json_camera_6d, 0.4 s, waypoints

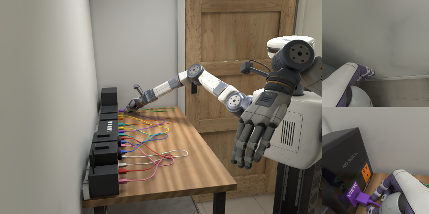R -228 25 1740, -73 68 9, -15 -29 95, 4, tips 15 32 124, 16 58 126, 6 44 74, -10 40 66, -21 39 60. L 206 99 601, 2 96 29, 77 -20 61, 96, tips 15 12 123, 21 -106 124, 4 -106 125, -13 -107 122, -28 -104 102. Base. Camera 551, -2 -96 -29
{"right": {"position": [-0.228, 0.025, 1.740], "rotation": [-0.668, -0.675, -0.313, -0.153, -0.287, 0.946], "gripper": 0.004, "thumb": [0.015, 0.032, 0.124], "index": [0.016, 0.058, 0.126], "middle": [0.006, 0.044, 0.074], "ring": [-0.010, 0.040, 0.066], "little": [-0.021, 0.039, 0.060]}, "left": {"position": [0.206, 0.099, 0.601], "rotation": [-0.640, -0.208, 0.740, 0.768, -0.204, 0.607], "gripper": 0.096, "thumb": [0.015, 0.012, 0.123], "index": [0.021, -0.106, 0.124], "middle": [0.004, -0.106, 0.125], "ring": [-0.013, -0.107, 0.122], "little": [-0.028, -0.104, 0.102]}, "base": [0.000, 0.000, 0.000]}

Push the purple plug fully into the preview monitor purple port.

{"right": {"position": [-0.236, 0.018, 1.738], "rotation": [-0.668, -0.674, -0.315, -0.157, -0.287, 0.945], "gripper": 0.000, "thumb": [0.015, 0.037, 0.125], "index": [0.017, 0.051, 0.126], "middle": [0.006, 0.043, 0.074], "ring": [-0.010, 0.040, 0.066], "little": [-0.021, 0.039, 0.060]}, "left": {"position": [0.206, 0.098, 0.600], "rotation": [-0.640, -0.208, 0.740, 0.768, -0.204, 0.607], "gripper": 0.096, "thumb": [0.015, 0.012, 0.123], "index": [0.021, -0.106, 0.124], "middle": [0.004, -0.106, 0.125], "ring": [-0.013, -0.107, 0.122], "little": [-0.028, -0.104, 0.102]}, "base": [0.000, 0.000, -0.001]}
